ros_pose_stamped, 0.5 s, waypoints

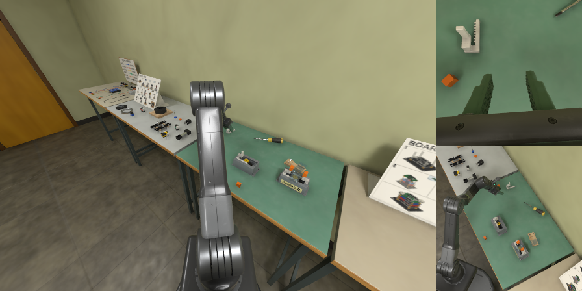R 765 -61 109, 41 -41 -81, -67 -74 4, 42. Base. Camera -81 1 618, 79 1 -61, 1 -100 0
pose: {position: {x: 0.7646, y: -0.0611, z: 0.1088}, orientation: {x: 0.890, y: -0.339, z: 0.277, w: 0.127}}
gripper: {position: 0.0421}
base: {forward: 0.0000, left: 0.0000, turn_left: 0.000}

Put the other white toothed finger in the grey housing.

pose: {position: {x: 0.8630, y: -0.0410, z: 0.0779}, orientation: {x: 0.870, y: -0.362, z: 0.307, w: 0.130}}
base: {forward: -0.0002, left: 0.0000, turn_left: 0.000}
